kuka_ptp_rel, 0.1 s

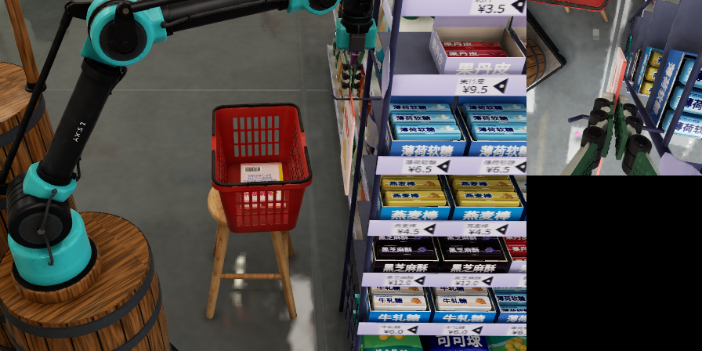R joints -65 31 86 0 90 110, 515 621 1090, 0 0 -100, 71 70 0, 2. Camera 1248 -364 1826, -56 54 -63, 70 72 -1

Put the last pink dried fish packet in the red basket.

PTP_REL {A1 -0.04, A2 -0.39, A3 -0.22, A4 0.02, A5 0.03, A6 0.29}
GRIP(0.0)
